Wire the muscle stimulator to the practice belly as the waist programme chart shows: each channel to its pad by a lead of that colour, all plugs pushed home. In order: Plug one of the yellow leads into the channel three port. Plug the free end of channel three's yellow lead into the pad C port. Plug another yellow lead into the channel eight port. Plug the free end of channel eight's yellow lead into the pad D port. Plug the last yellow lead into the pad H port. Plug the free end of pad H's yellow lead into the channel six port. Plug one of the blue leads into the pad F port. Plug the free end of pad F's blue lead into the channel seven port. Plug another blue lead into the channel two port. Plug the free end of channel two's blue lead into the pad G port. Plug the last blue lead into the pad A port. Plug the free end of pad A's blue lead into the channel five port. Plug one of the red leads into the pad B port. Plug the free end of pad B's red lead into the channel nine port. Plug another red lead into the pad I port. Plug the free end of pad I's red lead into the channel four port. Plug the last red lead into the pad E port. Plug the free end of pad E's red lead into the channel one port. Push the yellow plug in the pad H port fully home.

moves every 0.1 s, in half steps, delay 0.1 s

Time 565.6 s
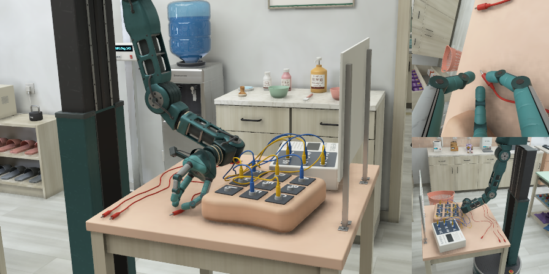C514 R476634590447565445544576547022t500481652i517510652m484509652e467572655

R500516500
R500512500
R502510501
R500512500i500500501m500500501
hold
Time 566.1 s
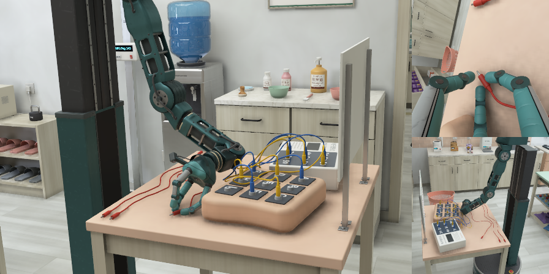C514 R476636590448564444544577546019t500481652i515509651m485508651e469571653

Rt500502500i501501502m500500501
R497512501t500502499i500500501m501500500
Rt500506498i496498498m505497498
R498512499t500508497i492496497m508495496
R498512499t500505498i496497498m505497498
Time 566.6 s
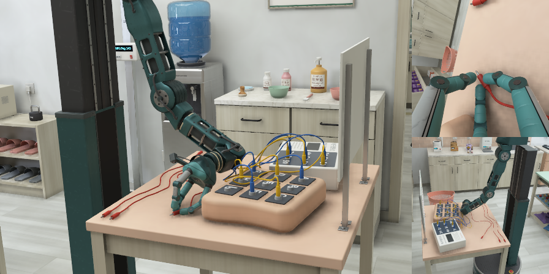C514 R477637590448564444544577546010t500486651i511506650m489506650e470571653

Rt500505498i494496497m507496497
R497512501t500501500i497498499m504498498
R497514501t500502499i494497497m507496497
Ri494496497m507496496
Rt500502499
hold
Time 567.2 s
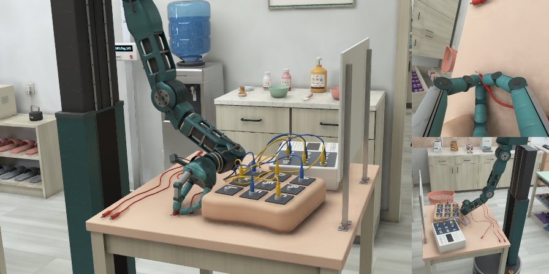C514 R477637590448564444544577546006t500491649i510506649m490506650e470571653

R498506499
R498498499
R498488499
R497476501
R499466502
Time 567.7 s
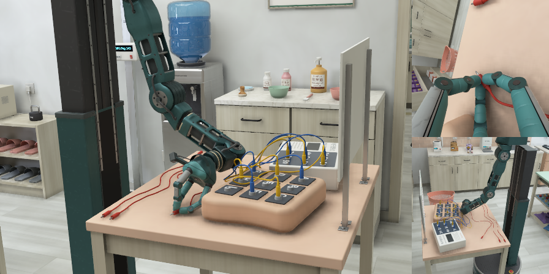C514 R477635590448565445544576547005t500492648i511506650m489506650e467572655

R499466502i493496496
R500478500
R500492500
hold
hold
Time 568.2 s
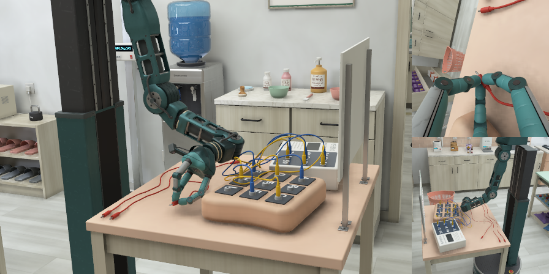C514 R476630590448565444544576547005t500492648i511506650m489506650e464573656

hold
hold
hold
hold
hold
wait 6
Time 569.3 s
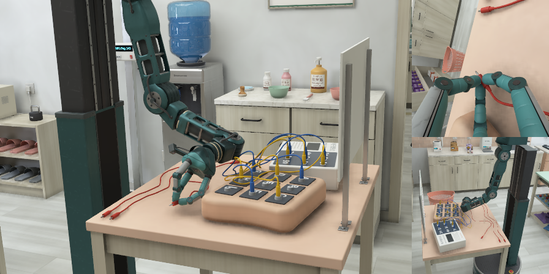C514 R476630590448565444544576547005t500492648i511506650m489506650e464573656

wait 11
R500470510507502493500
R502440521514502483500t500502498i489494494m511494494
R509422533519500476500
R518414541521496473500t500502499
R532418549519490472500
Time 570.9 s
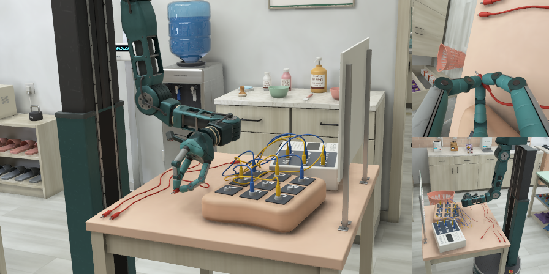C514 R478618595457576452554565554004t500493647i511506650m490506650e453574662

R547428555517482473500
R558440557512476472500
R564446559507474469500
R568452557503474463500
R574456551502474462500
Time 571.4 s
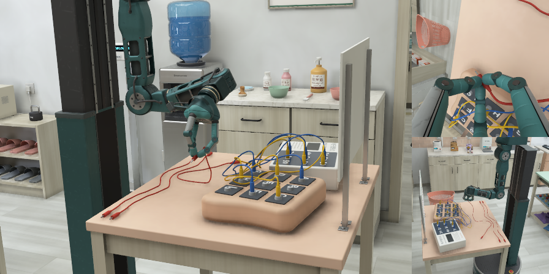C514 R493601610489589456556542571003t500494647i511506650m490506650e447574664

R580460546500476461500
R585464542502478462500
R591470534506482467500
R596474523511486471500
R599476508517490475500
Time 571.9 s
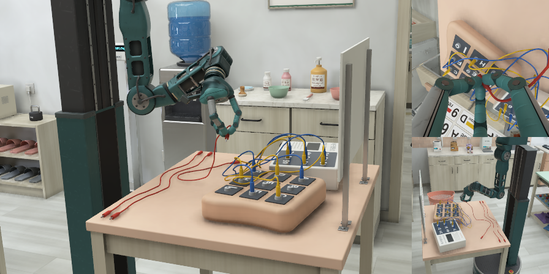C514 R516591621526588460551523583003t500494647i511506650m490506650e453574663

R599480494523492477500
R598484475532496478500
R590488458539500479500
R579492435548506480500
R566496419554508482500
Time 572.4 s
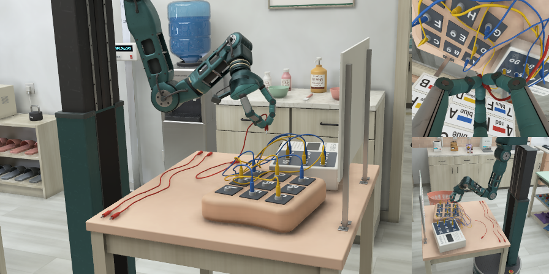C514 R542587617545588486550489586003t500494647i511506650m490506650e475570654

R545502404559512485500
R523508397561516489500
R503520395555518494500
R491534401547516499500
R485554416538510502500
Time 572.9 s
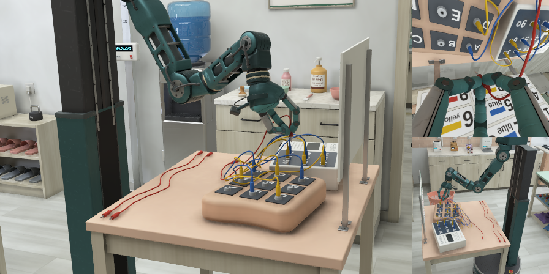C514 R550589592554581524556444561003t500494647i511506650m490506650e485558628

R484568435525504503500
R489570460513502502500
R494562481505502503500
R496552495
R498546499
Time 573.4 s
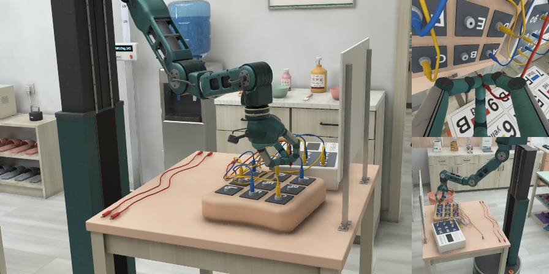C514 R548605580554576536559436548003t500494647i511506650m490506650e486552619

R499532502
hold
R500504500500500500500t500502500i488493494m512493494
R500500500
Rm513493493
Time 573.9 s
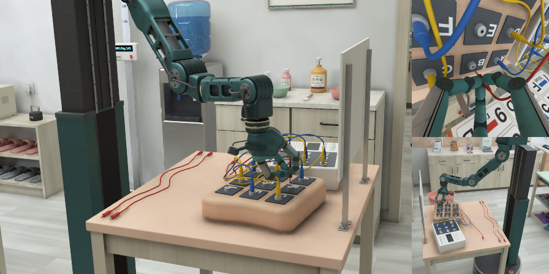C514 R548611580553577536559436549003t500494647i510506650m490506650e486552619

Rt500502499i487493492m514492492
Rt500503499i487492492
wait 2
Rm514492492
Ri486492492
hold
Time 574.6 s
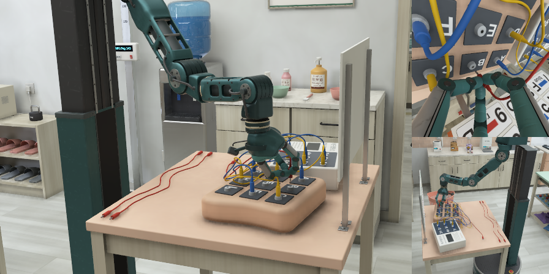C514 R548611580553577536559436549002t500496648i510506651m490506651e486553619

hold
Rt500503499
hold
Rm515492492
Ri486492492
hold
Rt500503498i485491492m515491491
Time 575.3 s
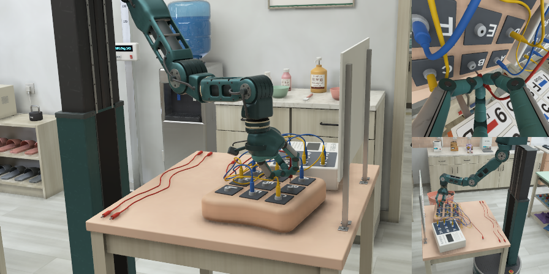C514 R548611580553577536559436549001t500496648i510506651m490506651e486553619

hold
hold
Ri485491491
Rm516491491
hold
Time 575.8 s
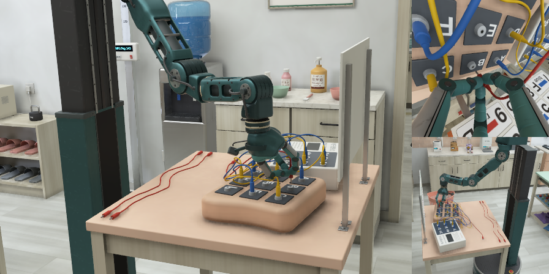C514 R548611580553577536559436549001t500496648i510506652m490506651e486553619

Rt500504498
hold
Rm516491490
hold
hold
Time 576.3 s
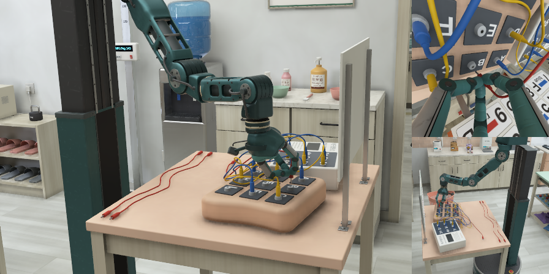C514 R548611580553577536559436549000t500496648i510506652m491505652e486553619

hold
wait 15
R499504502501502498500
R499510502504502498500
R499512502
R500510500
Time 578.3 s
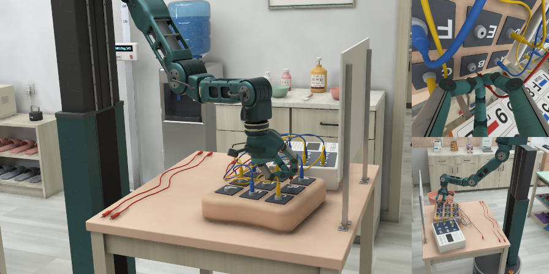C514 R548612581555575537559434547000t500496648i510506651m491505652e485553619

R500510500
R500508500
R500506500
R500506500
hold
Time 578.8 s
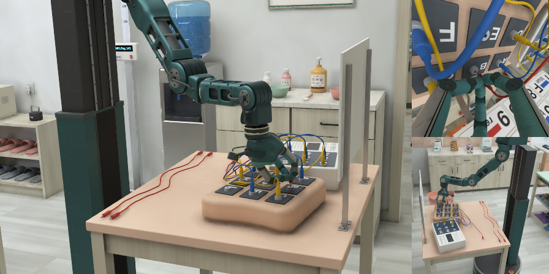C514 R548614581555575537559434547000t500496648i510506651m491505652e485552619

hold
hold
R499504497
R499508497
hold
hold
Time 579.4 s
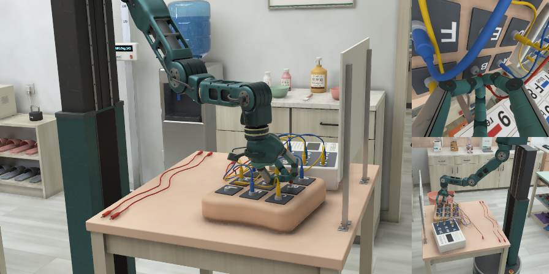C514 R548615580555575537559434547000t500496648i510506651m491505652e486552618

R500504500
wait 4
R500502500t500505498i484491490m516491490
Rt500500499i489494493m511494493
Rt500491503i499500498m501500498
Rt500485504i506504501m493504501
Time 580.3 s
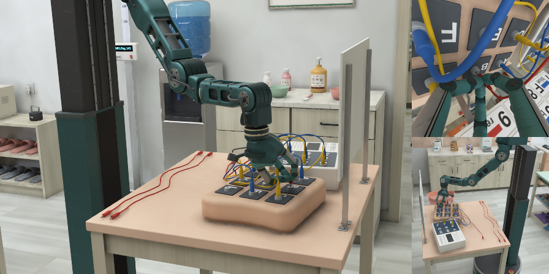C514 R548615580555575537559434547001t500495648i510506651m491505651e486552618

Rt500485504i508504501m492505501
Rt500488503m492505502
Rt500492502m496502501
Ri501501500
R500498500500502500500t500494500i502501500m498501500
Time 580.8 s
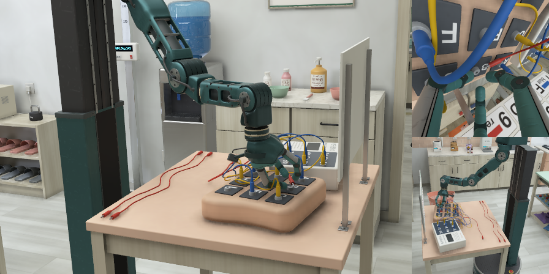C514 R548615580554576537559435547025t500477653i517510652m483510653e486552619

R505494503502504501500i502501500m498501500
R509488508503504502500
R513484509505506503500t500499500
R513486509t500503500
R508490506502502501500t500504500
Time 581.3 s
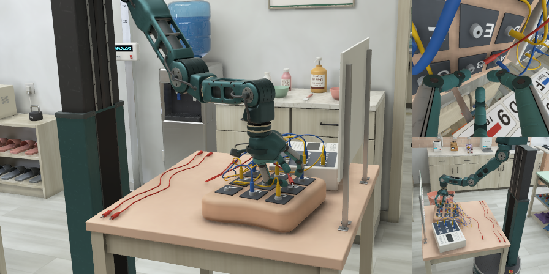C514 R550612582554576536562435543030t500474653i519511652m481511653e487552619

hold
Rt500502500
hold
R498496499t500504500i498499500m503498500
R492476494t500503499i498499499m503498499
R483454493494496501500t500507497i492495496m509495496
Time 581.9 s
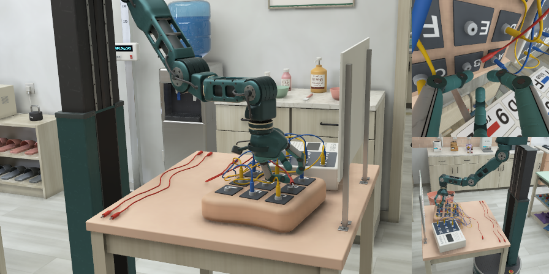C514 R550611582554576536563435543025t500479653i518511652m482510653e487552619

R483448500478482507500t500503500i497498500m502499500
R489454512462470510500t500505498i495497498m506497497
R497466522453462511500t500499501i503502502m498501502
R500476524449460513500t500502500i499499500m502499500
R503484527449460513500t500505498i493496497m507496497
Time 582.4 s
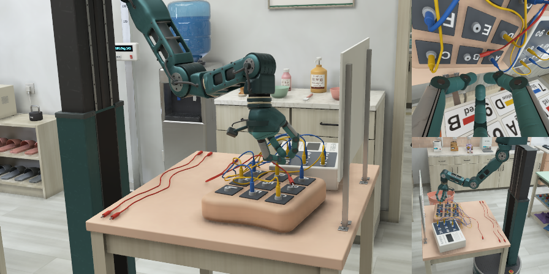C514 R546600584542588523554456572015t500484651i514508651m487507651e486558629

R506488526449460513500t500500501i499500500m501500500
R508494527449460513500t500498501i502501501m497502501
R509498526449460513500t500496502i505503503
R509504528449460513500
R512508528449460513500m498501501
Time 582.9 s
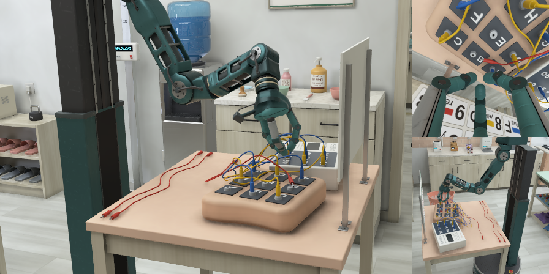C514 R548597589527596492524502597016t500483652i514508652m487508652e482566645

R512512528450460512500
R512518525450460512500
R511532522450462512500
R509544516452464510500
R505554506460468509500
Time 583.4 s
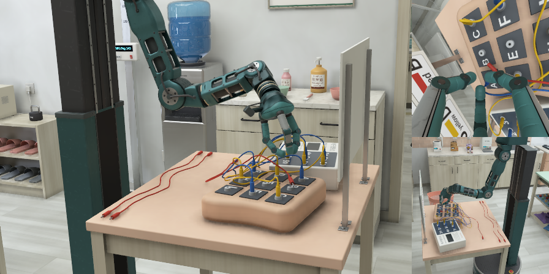C514 R551603595525587458487546588017t500483652i515509652m485508652e471571656

R504554498468476507500
R502536497483486503500
R501514498494494501500
hold
hold
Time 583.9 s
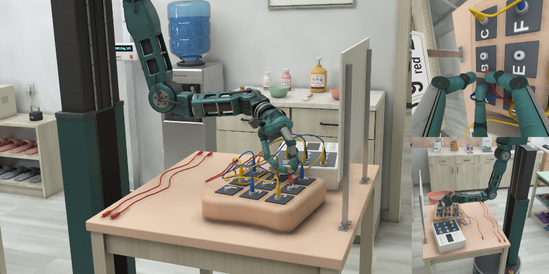C514 R552611595529579446472561574017t500483652i515509652m485508652e467572658

R499516497503504499500
R499530494503508499500
R502534494
R505530496m499501500
R504524498
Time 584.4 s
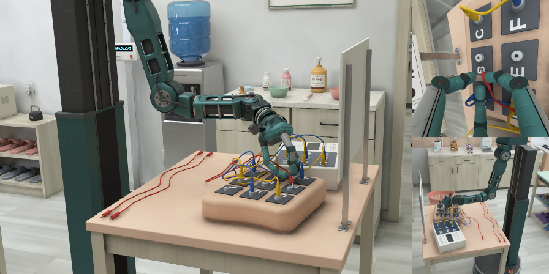C514 R552616594527580446475560576017t500483652i515509652m485508652e469572657

R501516498m499501501
R500510500
R500508500t500502500i498499500m501499501
Rt500503499i497499499m503498498
Rt500506497i493496497m508496496
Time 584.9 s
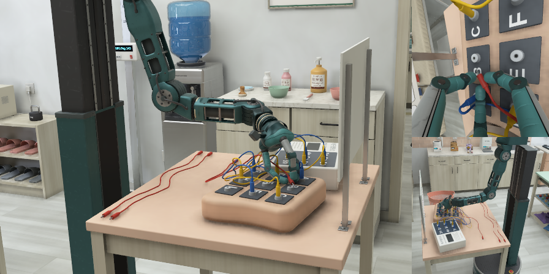C514 R552619594527579446475560576016t500484652i513508652m485508653e470572657

Rt500509496i489494495m512493494
R503504499t500505498i493496497m507496497
Rt500505498i491495495m509495495
Rt500504499i490494495m511494494
hold
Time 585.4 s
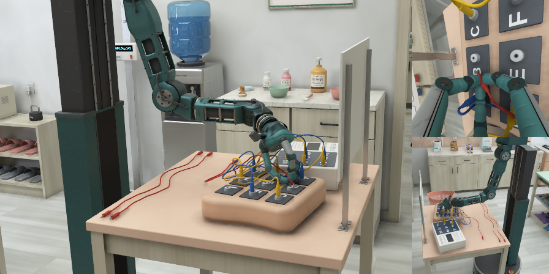C514 R552620594527580446475560576007t500491649i511506651m488507651e470572657

hold
R502498501
R502494501
R500486500i489494494
R500476500t500503498m511493494
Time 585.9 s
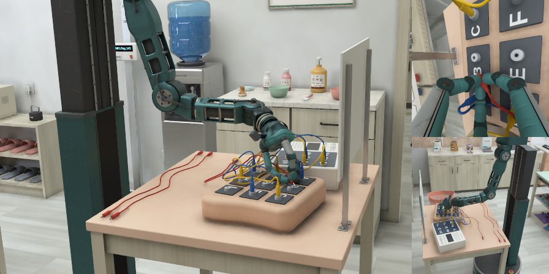C514 R552619594527580446475560576006t500492650i511506651m488507651e470572657

R498468499
R500468500
R500480500
hold
R501498498
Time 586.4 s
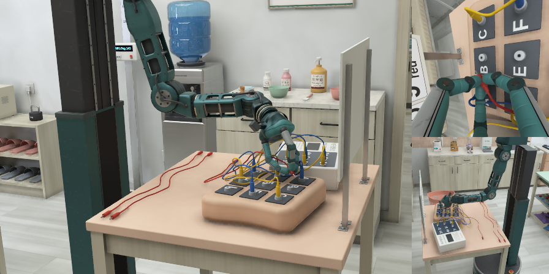C514 R552613594527580446475560576005t500493649i511506651m488507651e469572658

hold
R500496500501502498500t500504498i487493493m513492493
R496480499509508497500t500505498i486492492m515491492
R490462498520518492500t500506497i485492491m515491491
R489450495532526488500
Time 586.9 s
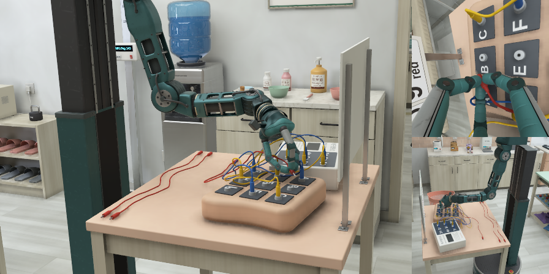C514 R551610594526582449479557579005t500494649i511506651m489507652e470572657

R488450492541532487500
R489456485547538484500
R491464482550542484500
R493474478553544483500
R493482475553544483500
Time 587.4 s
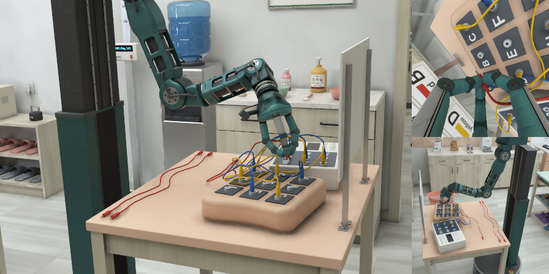C514 R549599591526593476514521597004t500494649i511506651m489507652e480567648

R493488475551544482500
R494492474551544482500
R494500474554544482500
R494506474553544483500
R495514472549542483500
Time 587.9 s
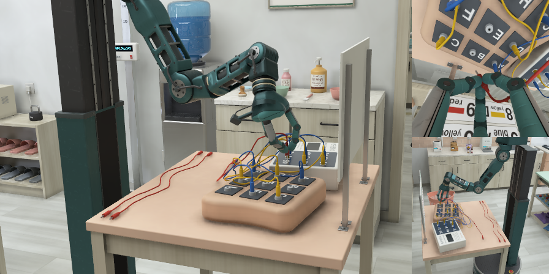C514 R547597586539591509551470581004t500494649i511506651m489507652e485560633

R498522474545538485500
R501536481535530488500
R504546488526520491500
R503550495513510495500
R501544498
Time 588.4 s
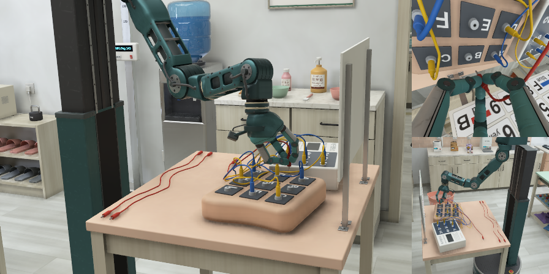C514 R548606581554581525564442550004t500494649i511506651m489507652e484557624

R502526501
R500508500
R500500500
hold
hold
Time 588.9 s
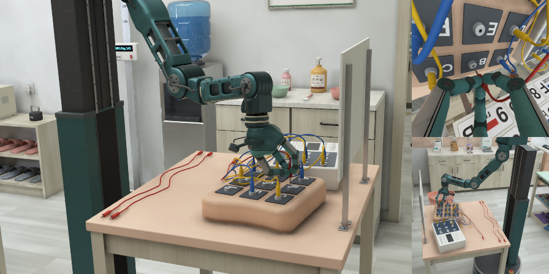C514 R548610581554580525564441550004t500494649i511506651m489507652e484557625

R500506500499500502500
R500510500501502503500
R502512501
R500510500
R500510500
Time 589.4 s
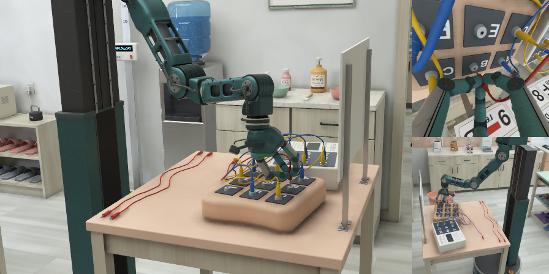C514 R548613581553581524565442549004t500494649i511506651m489507652e485557625

R500508500
R500506500
R500504500
hold
hold
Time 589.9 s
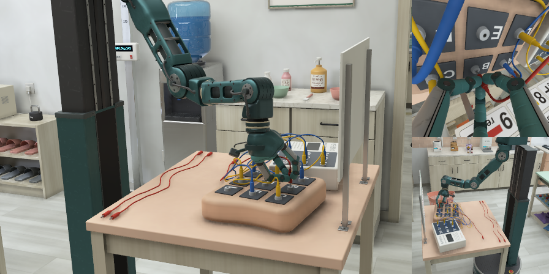C514 R548614581554581524565442549004t500494649i511506651m489506652e485557625

R500504500t500507496i483490489m517490489
R500508500t500508496i482489488m519489488
R500510500
R500510500i481489488
R502512501t500507496
R502512501
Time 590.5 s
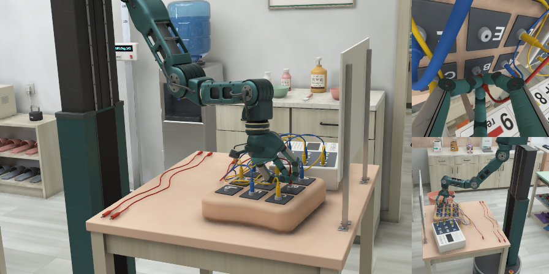C514 R548615581554581524565442549003t500495648i511506651m489506651e485556624

hold
hold
hold
R500504500
Rt500502498i487492492m513492492
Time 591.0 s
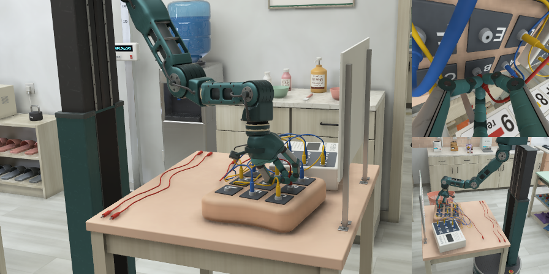C514 R548616581554581524565442549003t500495648i511506651m489506651e485556624

Rt500494502i497498498m504498498
Rt500488504i504502501m497502501
Rt500487504i505503501m496503501
Rt500489503m495503501
R502500501t500492502i504502501
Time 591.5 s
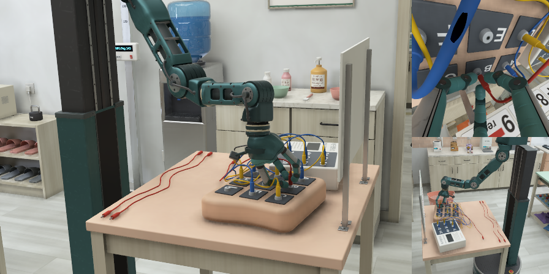C514 R548616581553581524565442549018t500482652i515509652m485509652e485556624

R505492503507508497500t500492501i504502500m496502500
R508484506515516496500t500493501
R510480507518518495500
R511482505517518497500t500503500i497499500m503498500
R508488503511512498500t500507499i496498500m504498500
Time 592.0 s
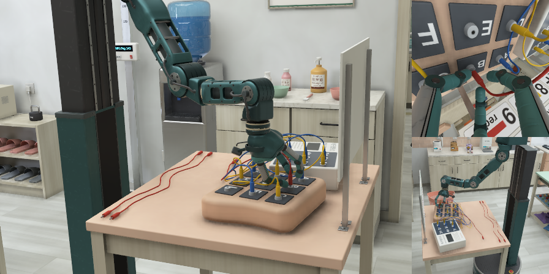C514 R550613582559577526569436534028t500474654i518510652m482510652e485555623

Rt500508499m504497500
Rt500502499i496498500m505497500
Ri496498500m504497500
Ri496498500m505497500
Ri496498500m505497500
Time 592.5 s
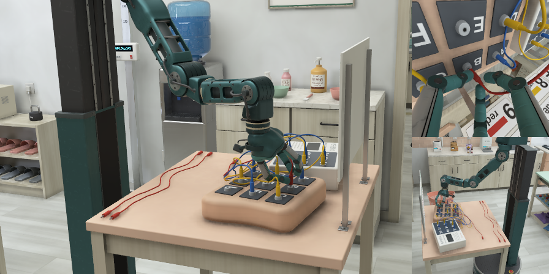C514 R551612582559576526569435531017t500477653i512507652m489507653e485555622

Ri496498500m505497500
Ri496498500m505497500
Ri496497500m505497499
Ri495497500m505497499
Ri497498499m501499499
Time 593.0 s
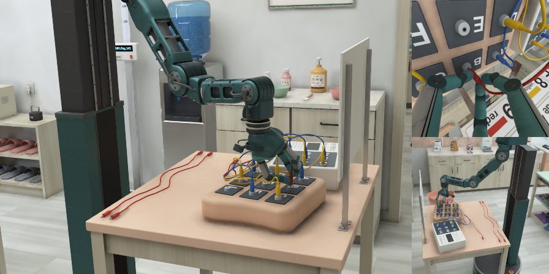C514 R551612582559576526569435531010t500477653i508505653m494504653e485555622

Rt500508497i492496495m509495495
Rt500514495i486492490m516491490
Rt500519492i481489486m521488485
Rt500516493i483490488m518490487
Rt500517492i482490487m518489486
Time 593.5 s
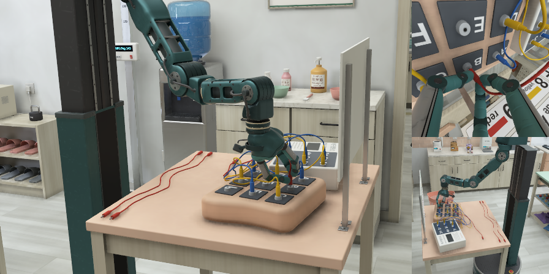C514 R550612582559576526569435531005t500478653i506503652m497502652e485555622

hold
hold
hold
R505502503
R505504503
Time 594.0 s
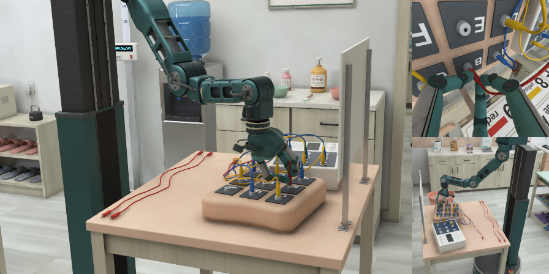C514 R550612582559576526569435532004t500479652i506503652m497502652e485555622

R507510505
R507516505
R505520506
R505524506
R507528507
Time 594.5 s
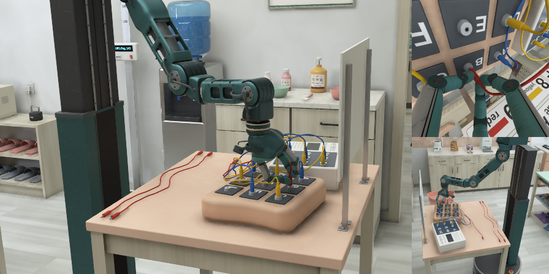C514 R551613582560576526569435532004t500479652i506503652m497502652e486554622

R507528507
R505524506
R504522505
R504516505
R504508505
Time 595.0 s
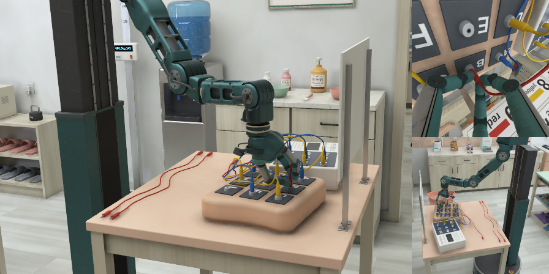C514 R551614582560576526569435532004t500479652i506503651m497502651e486554622

hold
R504508505
hold
hold
hold
